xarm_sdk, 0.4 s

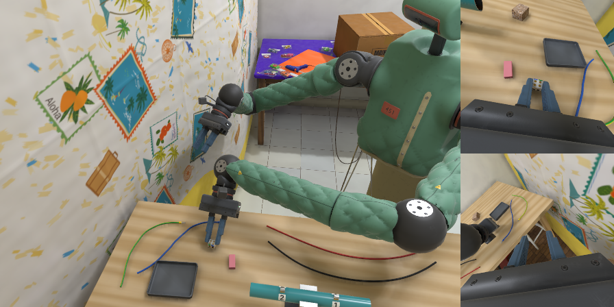R 724 -408 928, 82 14 -55, 4 -98 -20, 36. L 892 -145 833, 67 40 -63, 51 -86 0, 19. Camera 1214 349 1636, -49 -60 -64, -75 66 -4
right.set_servo_cartesian([723.5, -407.6, 927.5, -160.6, -54.0, -13.6])
right.set_gripper_position(280)
left.set_servo_cartesian([891.5, -144.5, 832.6, 179.6, -51.1, 31.3])
left.set_gripper_position(149)

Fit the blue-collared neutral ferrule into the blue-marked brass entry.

right.set_servo_cartesian([769.6, -366.6, 903.6, -152.5, -38.5, -22.7])
left.set_servo_cartesian([862.7, -139.3, 842.0, 179.9, -51.0, 12.9])
left.set_gripper_position(0)
